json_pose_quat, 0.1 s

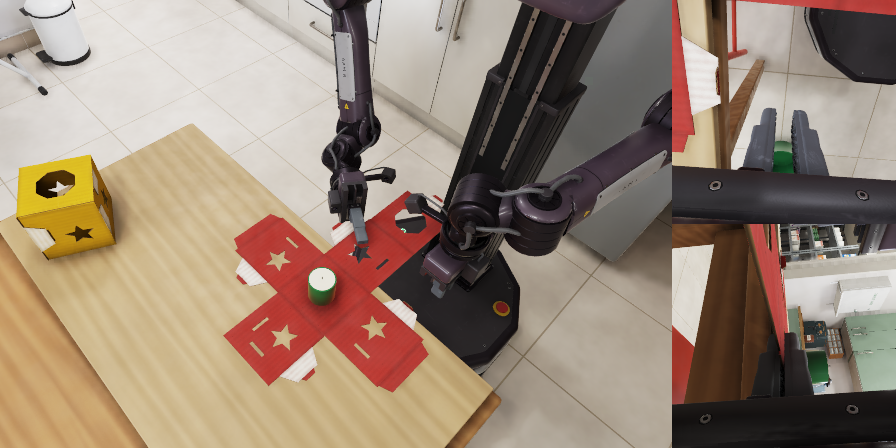R 338 -32 766, 57 82 0, 0 0 100, 1. L 324 139 796, 0 0 -100, -100 0 0, 12. Base. Camera 763 289 1495, -45 -41 -79, -72 70 5
{"right": {"position": [0.338, -0.032, 0.766], "rotation": [0.209, 0.210, 0.675, 0.676], "gripper": 0.001}, "left": {"position": [0.324, 0.139, 0.796], "rotation": [0.002, -0.707, 0.707, 0.000], "gripper": 0.012}, "base": [0.000, 0.000, 0.000]}

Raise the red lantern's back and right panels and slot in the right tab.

{"right": {"position": [0.334, -0.032, 0.765], "gripper": 0.000}, "left": {"position": [0.324, 0.140, 0.793], "rotation": [0.000, -0.722, 0.691, -0.026], "gripper": 0.027}}
